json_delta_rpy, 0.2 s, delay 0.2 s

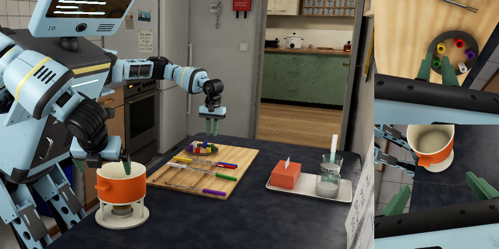R 433 -299 985, -18 59 -79, 95 30 0, 110. L 469 509 864, 1 0 -100, -100 1 -1, 20. Base. Camera 963 -1102 1369, -34 90 -27, 93 36 2

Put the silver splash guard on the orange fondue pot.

{"left": {"position": {"x": 0.2, "y": 1.2, "z": -0.2}}}
